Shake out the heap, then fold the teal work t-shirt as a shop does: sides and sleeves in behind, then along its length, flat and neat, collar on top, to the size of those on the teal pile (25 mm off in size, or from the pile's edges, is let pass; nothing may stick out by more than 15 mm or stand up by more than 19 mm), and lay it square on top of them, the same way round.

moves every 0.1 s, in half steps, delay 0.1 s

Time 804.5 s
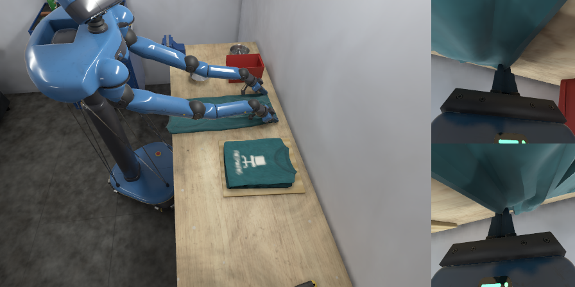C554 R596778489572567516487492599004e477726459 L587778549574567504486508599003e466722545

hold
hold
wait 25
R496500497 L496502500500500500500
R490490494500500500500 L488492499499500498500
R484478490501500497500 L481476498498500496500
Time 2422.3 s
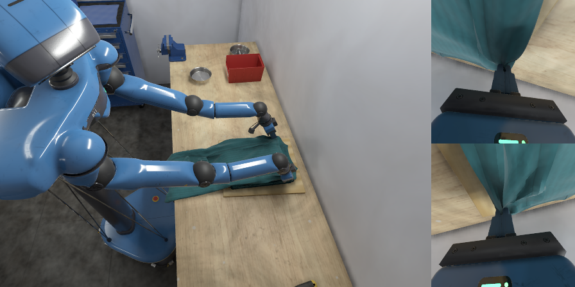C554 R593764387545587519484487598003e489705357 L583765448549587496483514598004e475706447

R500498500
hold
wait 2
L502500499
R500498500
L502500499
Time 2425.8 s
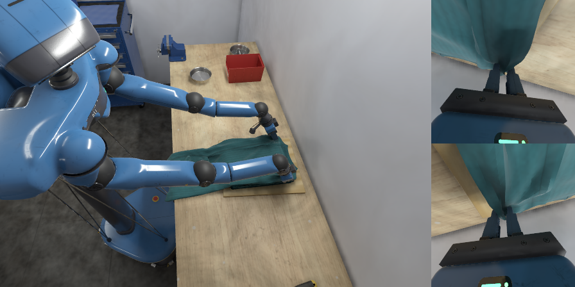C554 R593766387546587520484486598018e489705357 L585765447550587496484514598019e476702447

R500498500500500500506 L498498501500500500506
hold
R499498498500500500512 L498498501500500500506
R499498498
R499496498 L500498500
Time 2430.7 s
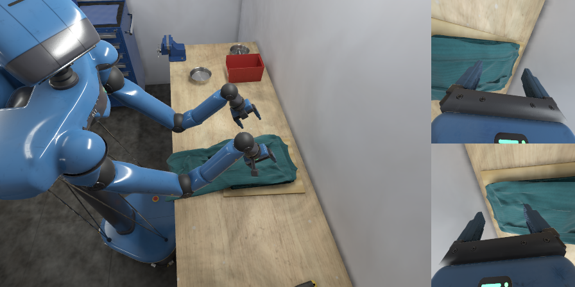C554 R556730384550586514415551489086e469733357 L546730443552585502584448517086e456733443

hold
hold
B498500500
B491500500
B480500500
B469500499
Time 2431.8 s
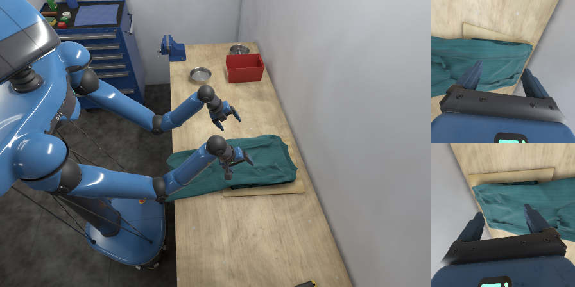C554 R527730379550586514415551490086e444733353 L518730438552585502584448517086e431733439

B434499499
B434500499
B436500498
B439500498
B444500499
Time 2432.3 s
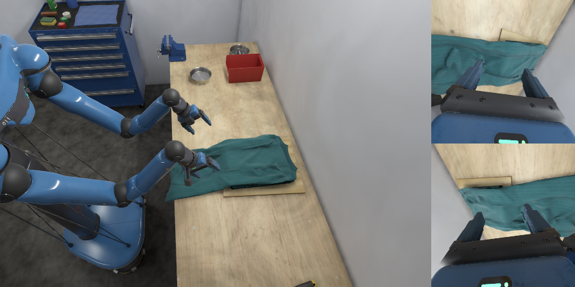C554 R491729372550585513415552490086e409733347 L482729431552585502584448516086e396733433

B451500499
B459500499
B468500499
B478500500
B488500500
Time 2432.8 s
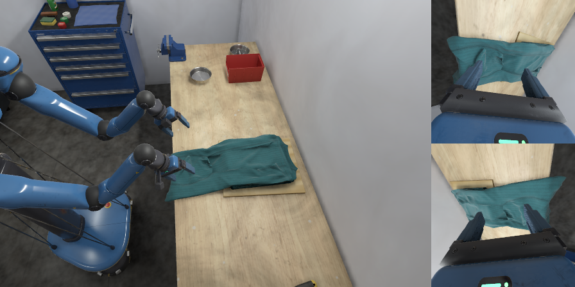C554 R468729368551585513415552491086e383733343 L459729427552585502584448516086e371733429

hold
hold
hold
hold
hold
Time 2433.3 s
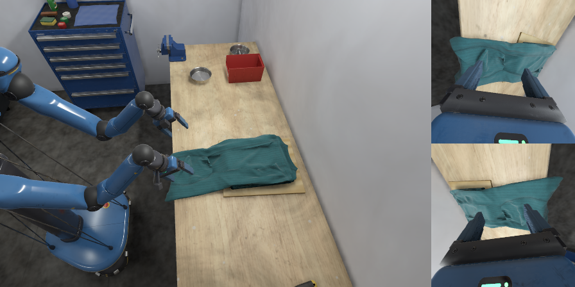C554 R468730368550586513415551491086e380733343 L459730427552585502584449516086e368733428

hold
hold
hold
hold
R500504500 L500504500
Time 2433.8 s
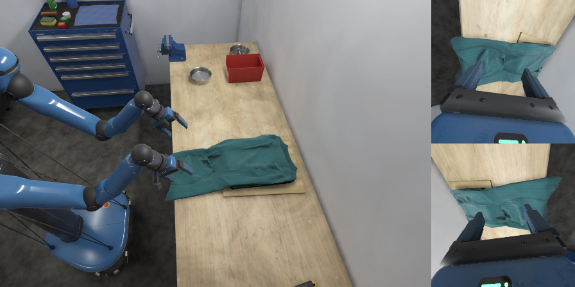C554 R467730368550586513415551491086e380733343 L458730427552585502584448516086e368733428

R498514501e500516500 L497514499e500516500
R497530499e500534500 L497530499e500534500
R500544500e500544500 L500544500e500544500
R502552499e497546499 L503552501e496546500
R500548500e497544499 L501550502e496544500
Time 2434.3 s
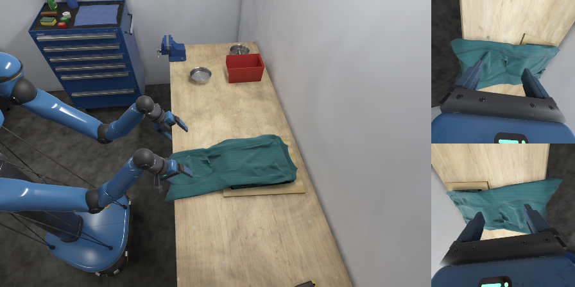C554 R467738368550586513415551491086e380739343 L458738427552585502584448516086e368739428

R500540500e500540500 L500540500e500540500
R498536501e500540500 L497536499e500540500
R498534501e503538501 L497534499e502538499
R500526500e505534502 L500526500e506534499
hold
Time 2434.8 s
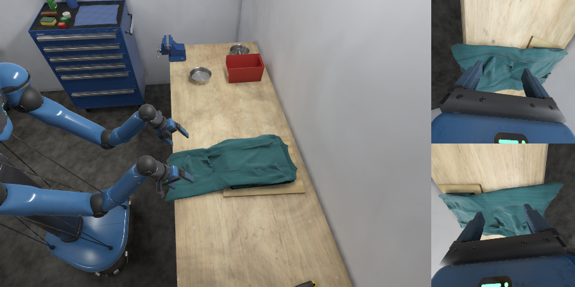C554 R467749368550586513415551491086e380751343 L458749427552585502584448516086e367751428

hold
hold
hold
hold
R485500496500502496497 L486502498502500495497
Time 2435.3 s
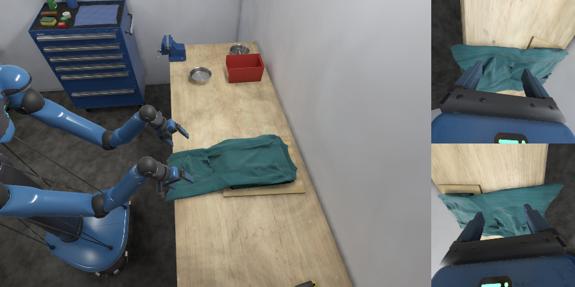C554 R467750368550585513415552491086e380753343 L458749427552585502584448516086e368753428

R468502493499502489496 L470502497504500489500
R449504491498504483500 L454504496506500484500
R438506488498506479500 L445508496506498479500
R437512489499506476497 L444512494506498477500
R441516489499506476497 L448516494506500477496
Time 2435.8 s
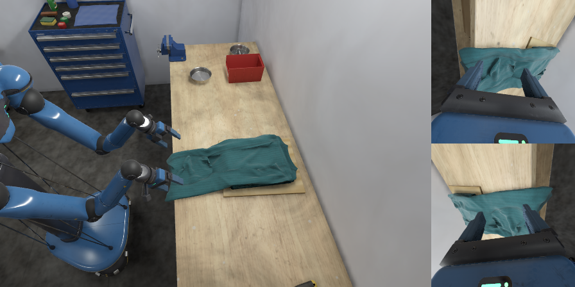C554 R455751366563577511423563493080e369762341 L447751426564577506576436514083e357762427

R446520489499506476500 L453522494507500479500
R451522491499506476500 L455524495507498479500
R456526492498506477500 L460524495506498477500
R461526492499506476495 L462524496506498477495
R466528494499504476500 L468528498506498477500
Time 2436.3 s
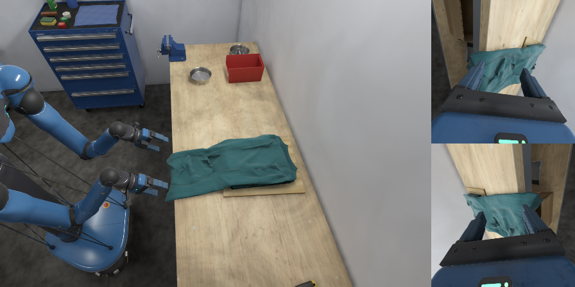C554 R441757363579561506439579497074e344775335 L435757425579561511560421510074e333775427

R471530494499504476497 L471530496506498475497
R475538494500504473500 L475538494506498475500
R476546496500504473496 L476544496506496475496
R476554496500504473500 L476550496505496473500
R478558495500504473497 L479554494505496473497
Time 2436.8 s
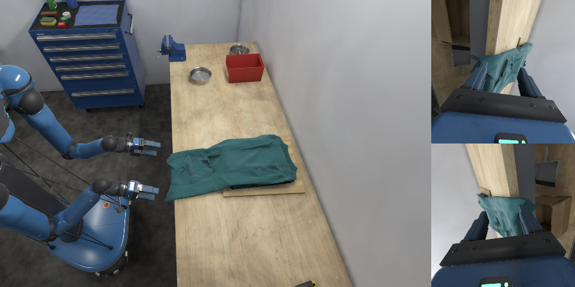C554 R434767361592540502460592499067e320779325 L427767424590540516539408507067e307779430

R483556497501504475500 L484554494505496473500
R490552498501504475500 L489550496505496473500
R495544498500502473500 L494542496505498473500
R497534499500502473496 L498536496506498475496
R500528500500502473500 L500530496506498475500
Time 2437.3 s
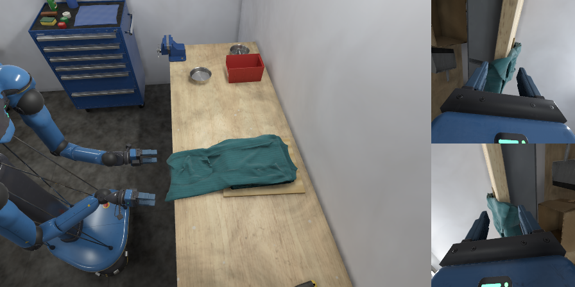C554 R430781361599516499484599500059e307778316 L424781423597515521515401503059e292778434

R503524501500502473500 L503528496505498473500
R504522503498502474500 L505524497505498473500
R505518502498504474500 L507522496507498474500
R508514503500504473500 L509518496507498474500
R509512505500502473497 L511514495505498473497
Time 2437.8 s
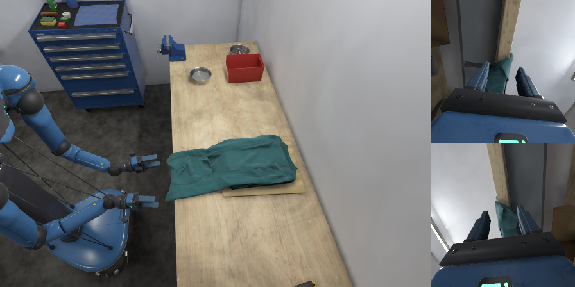C554 R431788361600491497509600499060e309778316 L425788422597491522491400497060e293779434

R509508505500500478500 L510510497503498479500
R509502505499500485500 L508504498502498486500
L504500500501500493500
R502498499501500497500 L502498499501500497500
hold
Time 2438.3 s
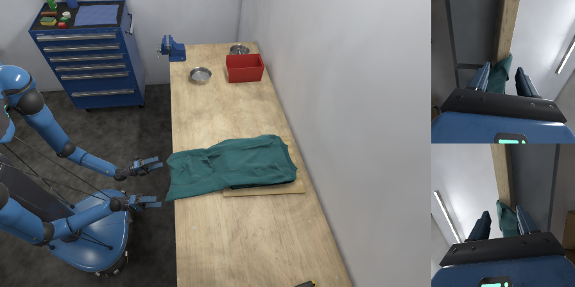C554 R433789362597476496524597499057e314779320 L428790421594476523477403495057e300779432

hold
L500500500
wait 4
R498500501
hold
hold
hold
R499502498499500494500 L500504500502500495500
R502506499498500487504 L500508500503500488504
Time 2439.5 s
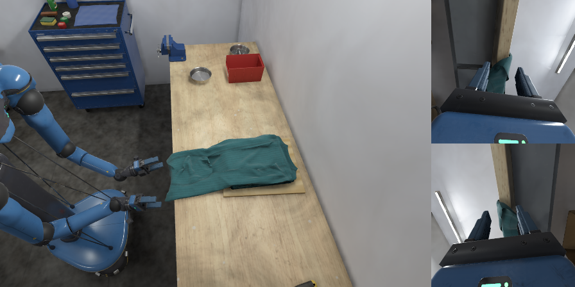C554 R433789362597475496525597499057e314779321 L428790421594475523476403494057e301779432

R506508499498502483500 L505510502505500482500
R510508502498502479507 L510510502506500479507
R514506502499500476500 L514508502506500477500
R519502502499500476500 L516504501506500475500
R523496502498500477500 L522498500505500478500
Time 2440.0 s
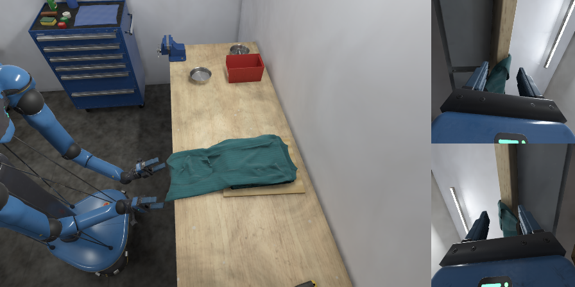C554 R435791362591459496541591498064e322779326 L429793421589459522461409490064e310779429

R530494503498500479500 L528494502504500480500
R533492504500500482500 L530492503504500485500
R533490504500500487503 L530490503503500488503
R530484503 L529482504503500492500
R528478502 L526474503
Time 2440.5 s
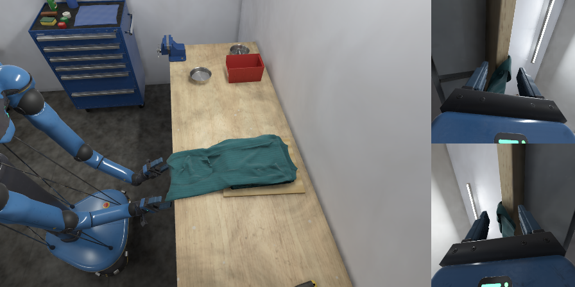C554 R444789363582442497558582497064e339776335 L438791422580443519444418487064e329776425

R518476500 L517474503
R511482499 L510478502
R504490500 L504488500
hold
hold
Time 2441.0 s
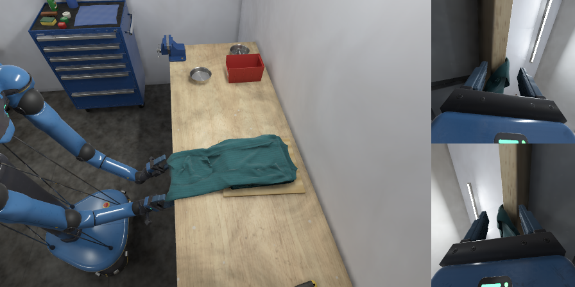C554 R448785363582442496557582497067e340776334 L441786422579442519444418486067e329776425

hold
hold
R498498501500500500497 L497498499500500500497
R496498500 L496498500
R491498500 L493496499498500501500
R491496500501498502500 L491494500
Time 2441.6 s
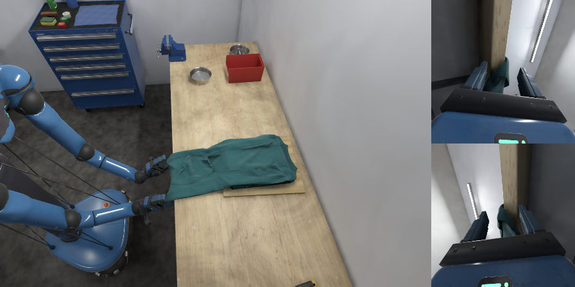C554 R447785363582443496557582497067e339776334 L441786422580443519444418486067e328776425

R491494500 L491492500499500503500
R494492501499500503489 L493492499500500504489
R496492500500500504480 L496490500500500504480
R500490500501500506500 L498492501498500505500
R500490500501500506500 L500492500496500506500
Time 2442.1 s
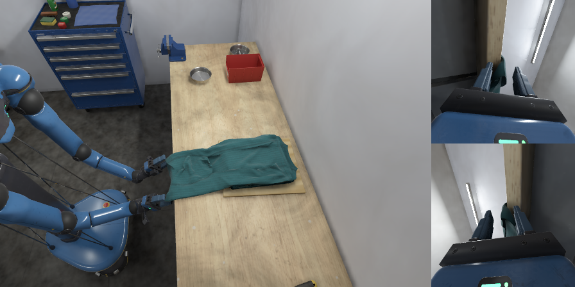C554 R446783364583445497555583498044e335778332 L439784422581445520447416487044e323777426

R500490500501500506496 L500490500499500507496
R502492499499500507500 L500492500499500507500
R500494500 L500494500
hold
hold
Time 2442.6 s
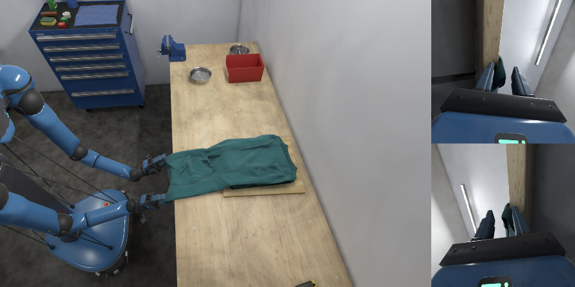C554 R446781364586450497550586498040e331778330 L439781422584450521451413488040e319778427

hold
hold
hold
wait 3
R503500501502500504490 L502498499501500502490
R504498500503500505479 L504498498499500503479
